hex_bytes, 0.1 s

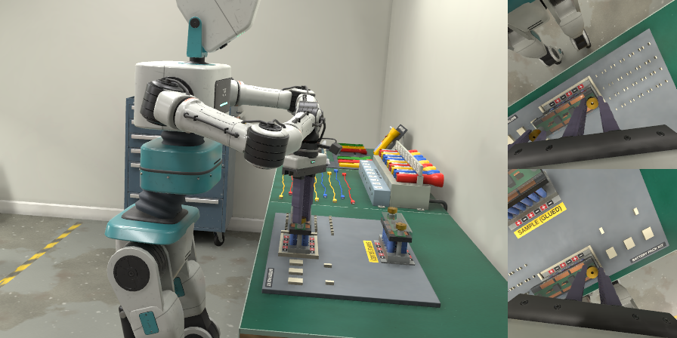R 148 438 1615, 0 100 0, -67 0 -74, 26. L 161 437 1783, 0 100 0, 47 0 88, 27. Base. Camera 554, 1 19 98, 100 -5 0

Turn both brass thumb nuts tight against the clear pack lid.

8008008007FE80580DAE08008008007FA803809AC3800800800
